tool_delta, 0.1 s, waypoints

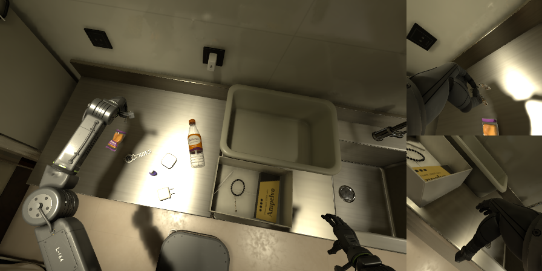R 475 753 -60, 0 100 0, 8 0 100, 81, tips 13 -18 100, 18 96 101, 4 96 102, -11 96 99, -24 94 81. L -292 732 402, 0 100 0, 11 0 -99, 0, tips 15 -30 89, 16 -46 92, 5 -37 53, -9 -36 47, -18 -35 43. Base. Camera 1666, 4 92 38, 100 -5 0

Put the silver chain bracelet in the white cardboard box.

R500500499t501501500i500500499m499500500l501499500 L548532433500500508501t500493498i502509494r500500500l501502501 B500500500
